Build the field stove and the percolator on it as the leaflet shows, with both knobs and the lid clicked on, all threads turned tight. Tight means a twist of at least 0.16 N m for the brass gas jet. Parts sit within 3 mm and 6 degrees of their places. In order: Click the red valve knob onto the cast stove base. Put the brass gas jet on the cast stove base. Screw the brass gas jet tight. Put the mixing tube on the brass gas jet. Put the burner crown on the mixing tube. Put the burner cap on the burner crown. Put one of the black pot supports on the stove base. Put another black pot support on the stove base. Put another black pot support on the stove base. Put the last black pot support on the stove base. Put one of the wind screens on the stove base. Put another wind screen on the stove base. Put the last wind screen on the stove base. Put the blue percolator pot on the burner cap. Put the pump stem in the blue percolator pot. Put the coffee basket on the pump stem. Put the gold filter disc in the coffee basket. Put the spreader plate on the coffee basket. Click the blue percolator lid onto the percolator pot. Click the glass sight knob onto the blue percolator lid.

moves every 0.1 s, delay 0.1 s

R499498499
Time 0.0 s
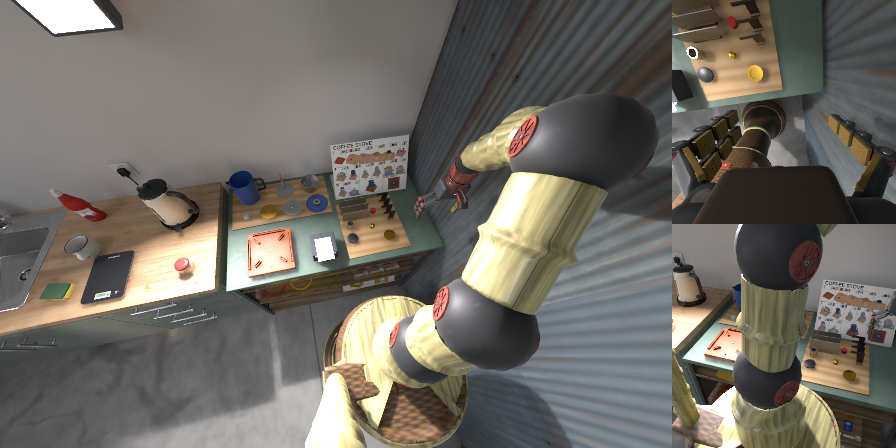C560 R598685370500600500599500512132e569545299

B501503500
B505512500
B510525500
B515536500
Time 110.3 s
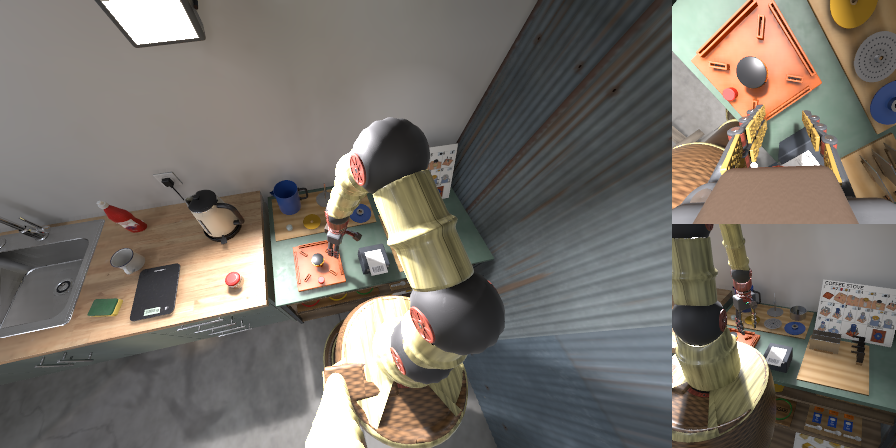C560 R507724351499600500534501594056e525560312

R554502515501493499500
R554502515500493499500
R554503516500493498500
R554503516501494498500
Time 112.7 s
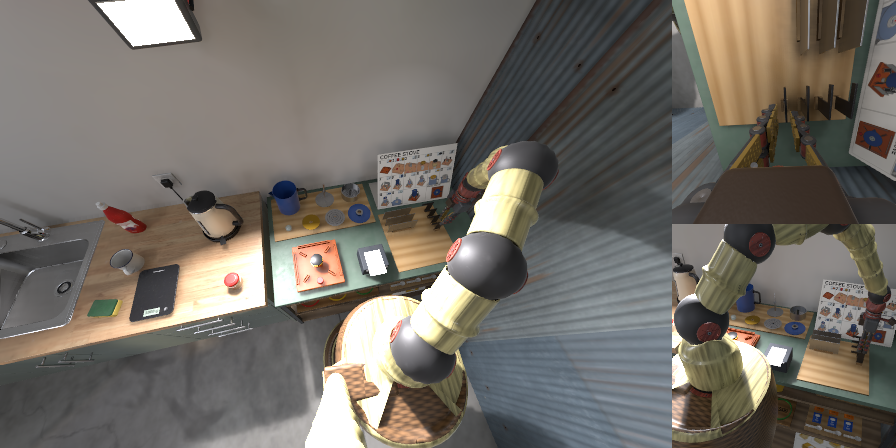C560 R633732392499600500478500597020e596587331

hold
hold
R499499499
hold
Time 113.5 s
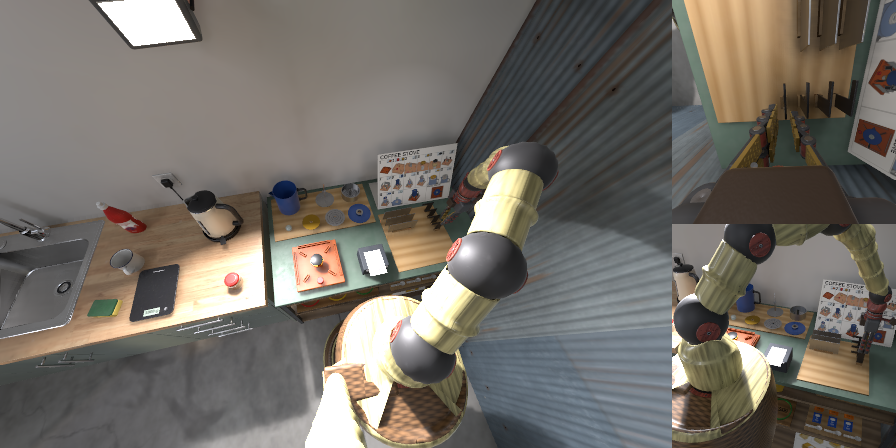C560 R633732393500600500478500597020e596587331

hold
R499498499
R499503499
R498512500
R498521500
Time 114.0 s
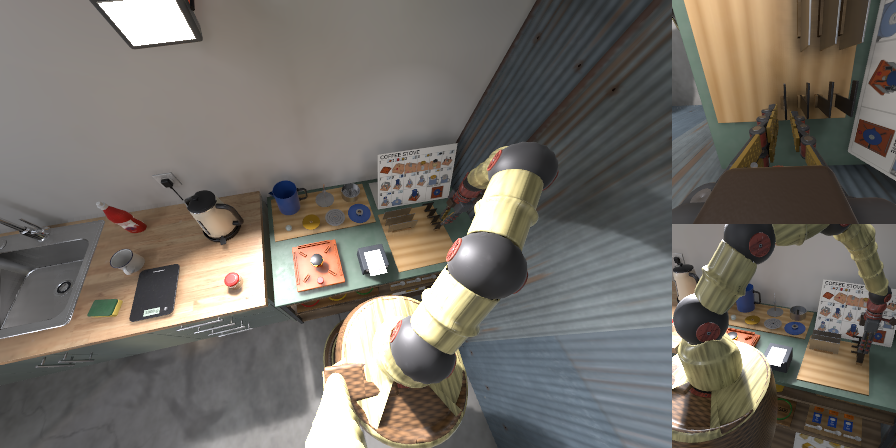C560 R633734393500600500478500597020e597588332

R499526500
R499524499
R499517498
R499508498
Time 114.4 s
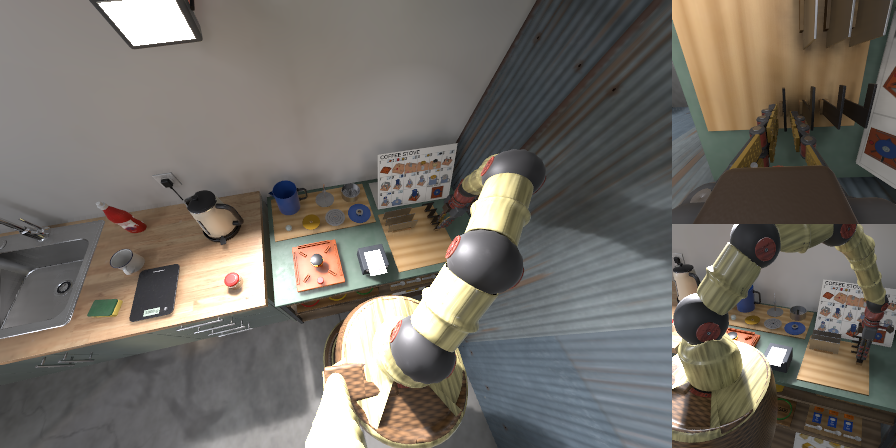C560 R633744393500600500478500597020e598595334

R499502498
hold
hold
R499498499500500500480
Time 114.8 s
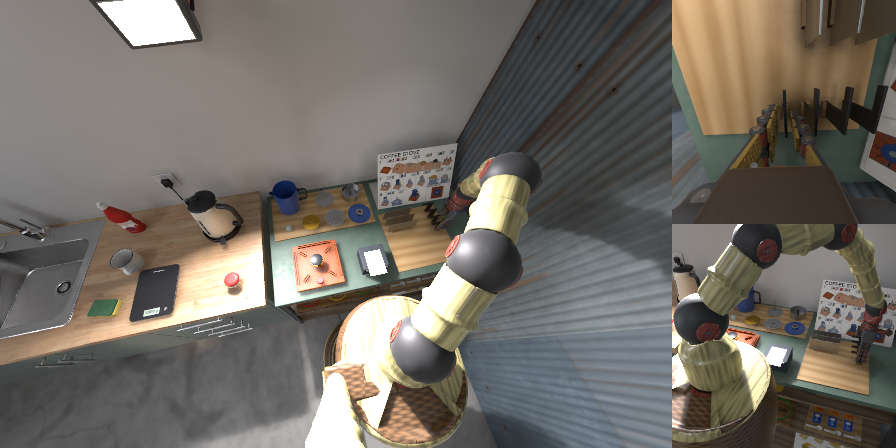C560 R633747393500600500478500597020e599597335

hold
hold
hold
hold
hold
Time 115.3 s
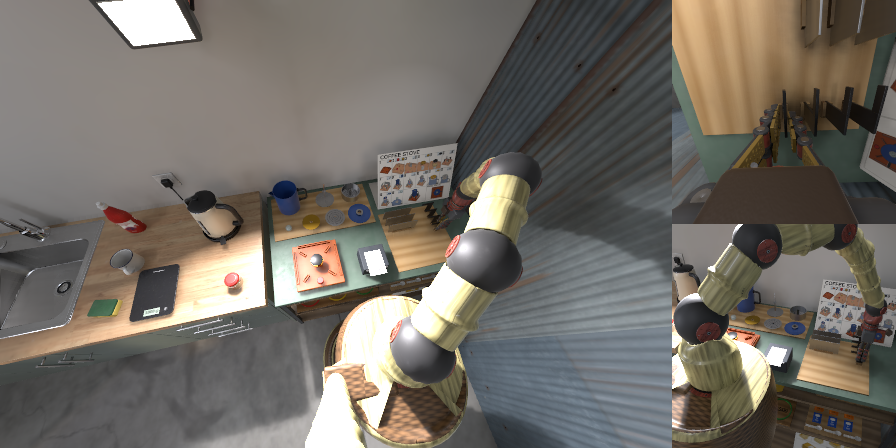C560 R633747393500600500478500597009e599597335

hold
hold
hold
hold
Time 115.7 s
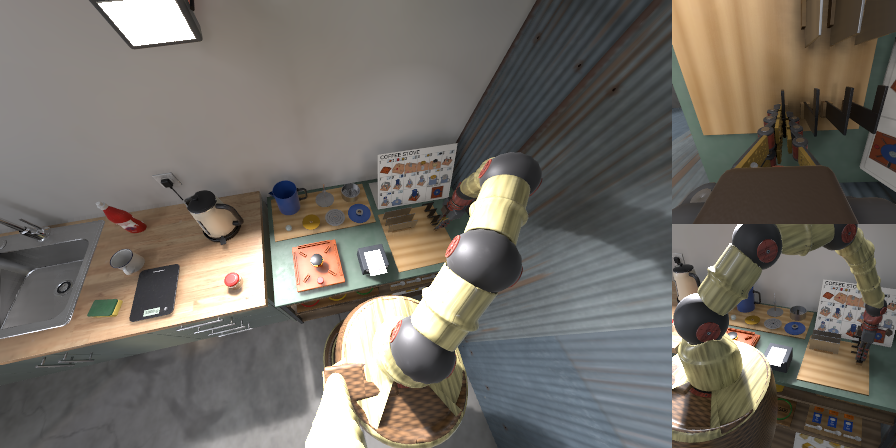C560 R633747393500600500478500597003e599597335

R499493499
R499484499
R499474499
R499466499
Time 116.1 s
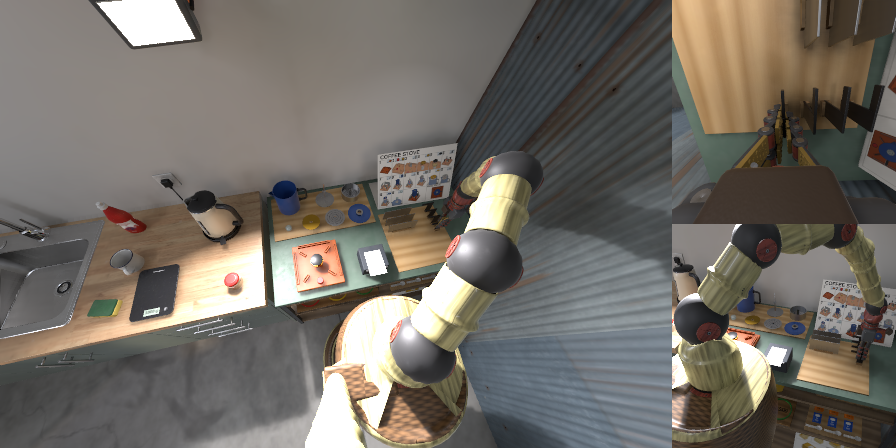C560 R633744392500600500478500597003e598595334

R493465498500499500500
R483469496500497500500
R470476492499495500500
R458482489499494500500
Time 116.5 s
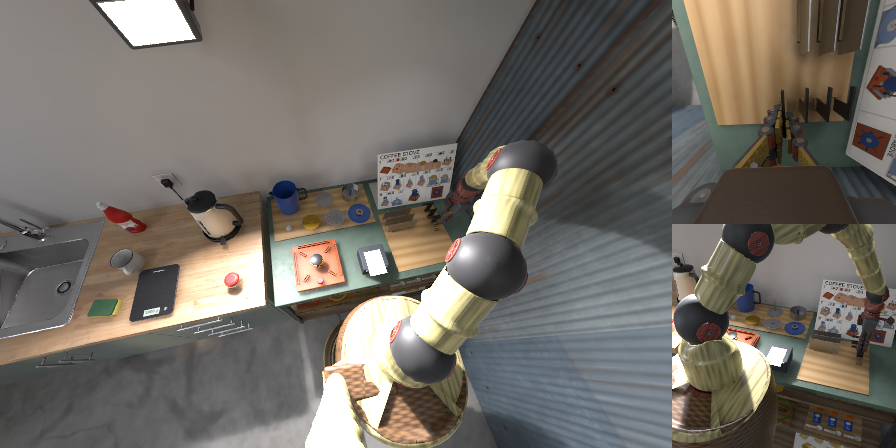C560 R629731392500600501476499597003e594584331

R450488488499492500500
R447491487500491500500
R447491486500492501500
R447491486500492501500
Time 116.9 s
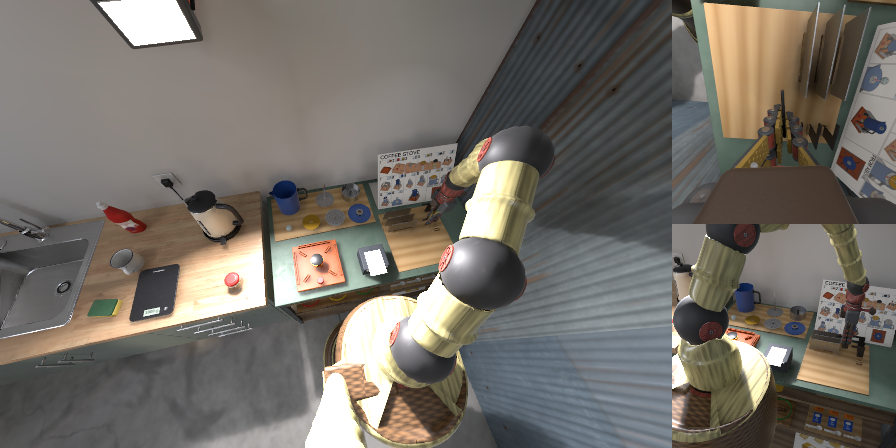C560 R610726387501600500465500594003e583575328

R447492487499492501500
R447492486499492501500
R447492487500491501500
R447492486500491501500
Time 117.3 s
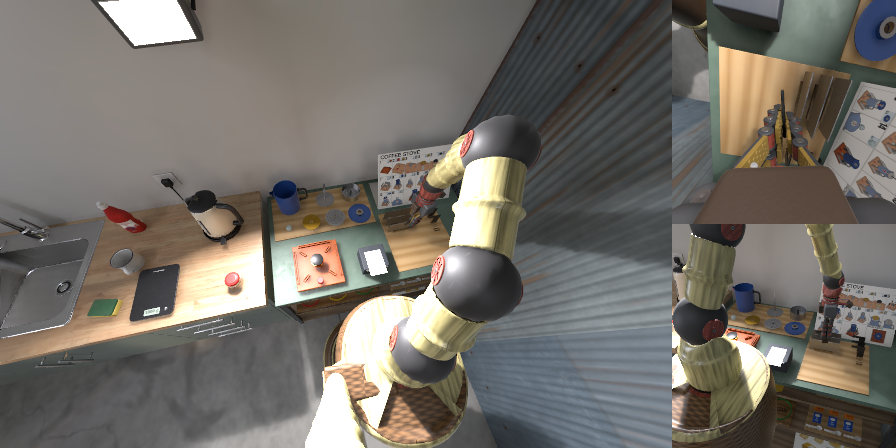C560 R588723381501600500454501589003e571568325

R446492486500492501500
R446491487500492501500
R447492487499491501500
R447492487499491501500
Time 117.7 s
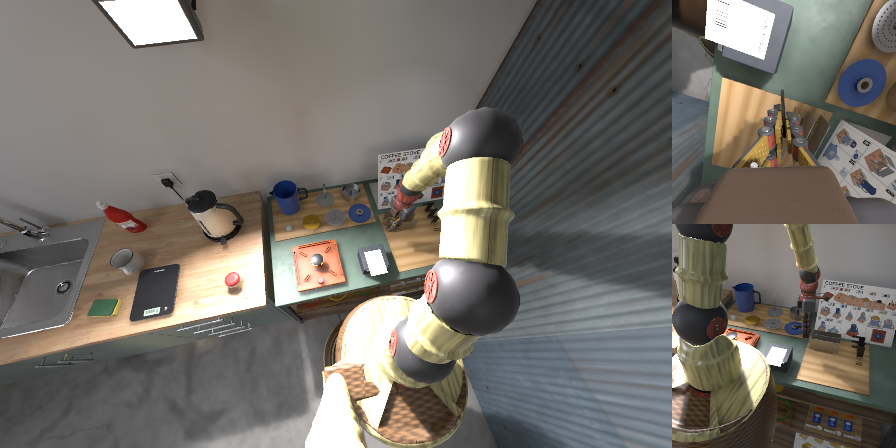C560 R565720376501600501443500582003e558562321

R447492487500492501500
R447492487500492501500
R447492487500492501500
R447492487499492501500
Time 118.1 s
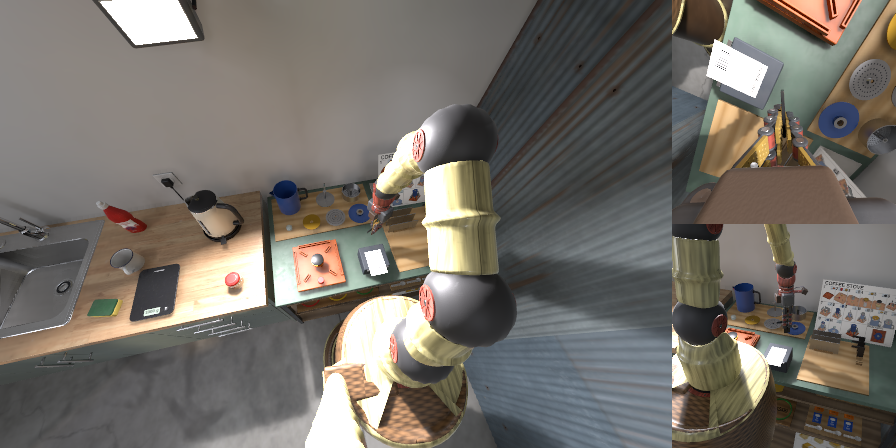C560 R543717370502600500433501574003e546558316

R447492487499491501500
R448492487500491501500
R449494487500492502500
R450497488499492502500
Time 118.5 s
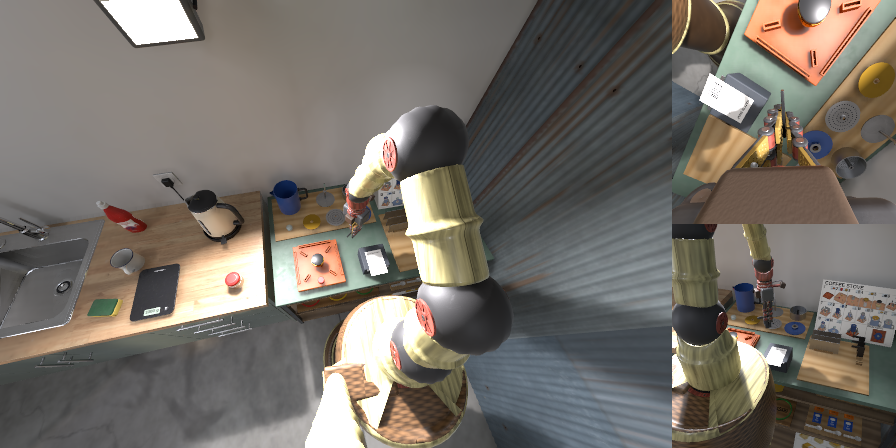C560 R520715364502600500424502565003e534556312

R456503489499493501500
R464509491500494501500
R474515493500496502500
R483521496500497502500
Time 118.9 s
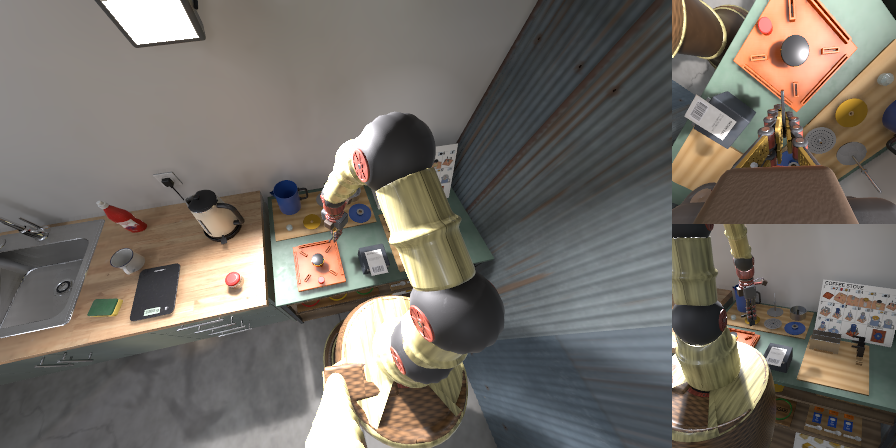C560 R502716360502600500417502556003e524558311

R492526498
R497529499
R501527499
R502522499
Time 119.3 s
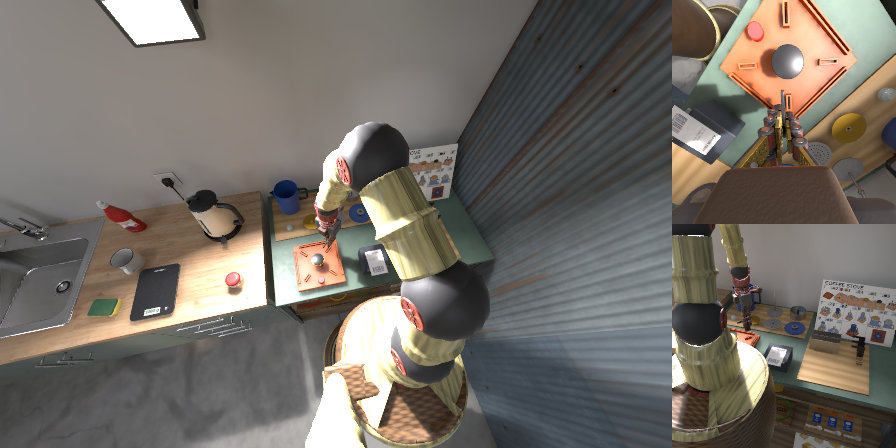C560 R496727358501600499416501554003e518566316

R502513499
R501505499
hold
hold
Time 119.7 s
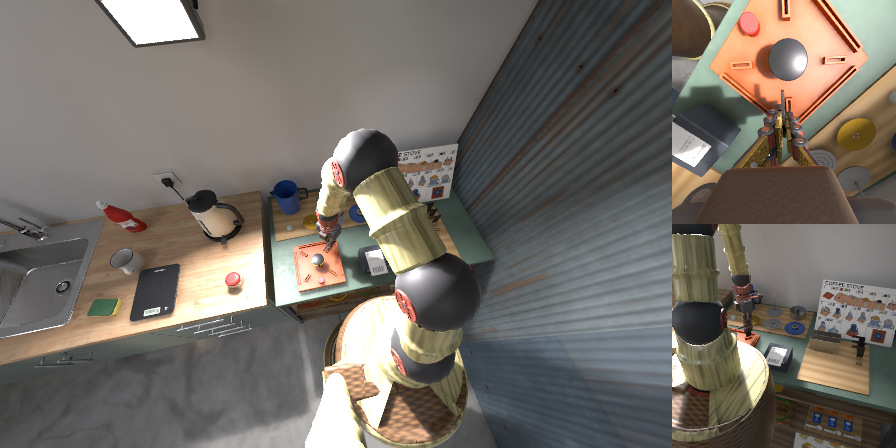C560 R497734358501600500416501554003e517571319

hold
hold
hold
R503498500
hold
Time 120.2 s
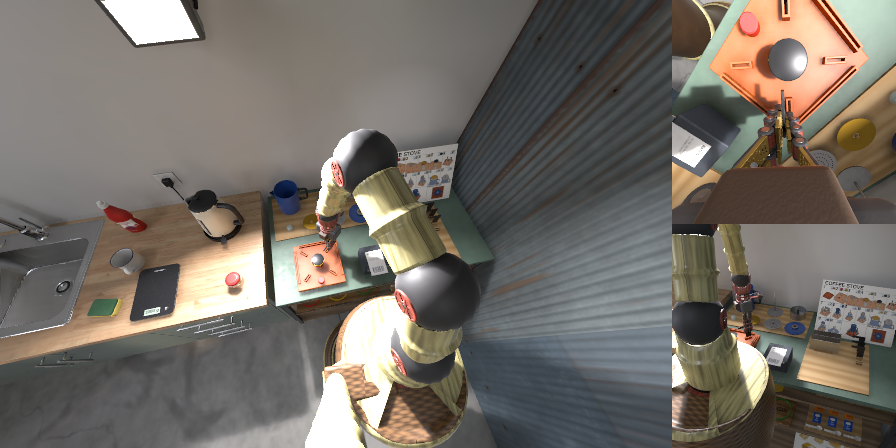C560 R497735358501600500416501554003e517571320

R502497499
hold
hold
R498500501
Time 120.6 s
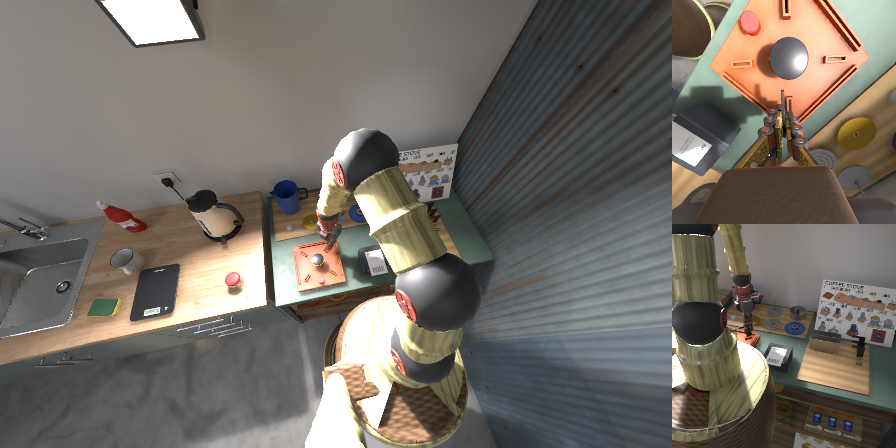C560 R497734359501600500416501554003e517570319

R495502503
R494502503
R496501502
R498502501
